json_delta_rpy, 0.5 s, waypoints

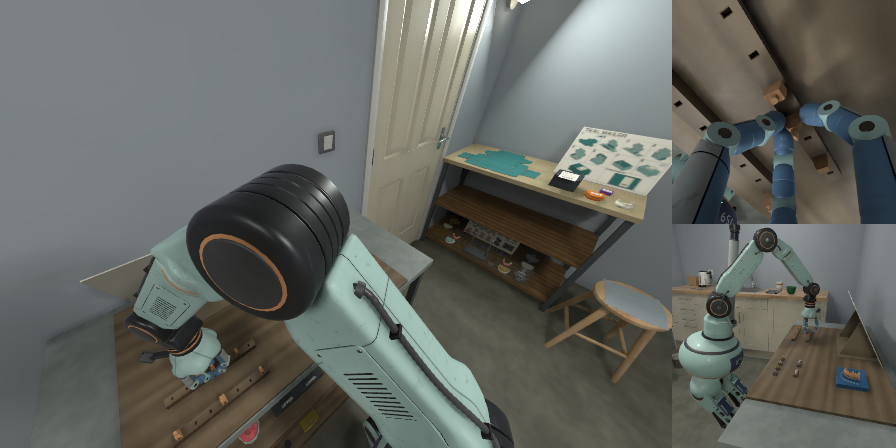R 391 247 41, -1 0 -100, 50 -87 0, 11, tips 0 -8 147, 20 12 147, -8 4 147. Base. Camera 41 155 650, 60 -51 -61, -64 -77 0

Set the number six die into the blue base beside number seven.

{"arm": {"position": {"x": 0.3, "y": 0.0, "z": 12.6}, "grip": 0.05, "thumb": {"thumb_x": 0.0, "thumb_y": 1.9, "thumb_z": -0.7}, "index": {"index_x": -2.3, "index_y": -1.2, "index_z": -0.8}, "middle": {"middle_x": 2.0, "middle_y": -0.2, "middle_z": -1.0}}, "base": {"forward": -0.1, "left": 0.1, "turn_left": 0.0}}
